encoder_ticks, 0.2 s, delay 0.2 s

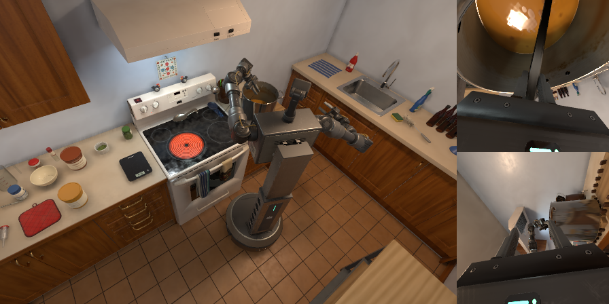R joints -38 61 21 94 15 59 -21, 419 -533 1174, 70 64 32, 28 16 -95, 60. L joints 105 1 -108 50 -61 56 10, 613 -36 1211, -25 -57 -79, 62 -71 32, 21. Torso joints 867. Base. Camera -791 603 2302, 60 -20 -78, -22 -97 7
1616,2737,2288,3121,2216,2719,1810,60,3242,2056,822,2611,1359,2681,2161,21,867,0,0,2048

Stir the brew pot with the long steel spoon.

1617,2737,2287,3120,2216,2719,1810,60,3279,2081,813,2686,1245,2746,2208,0,867,0,0,2048
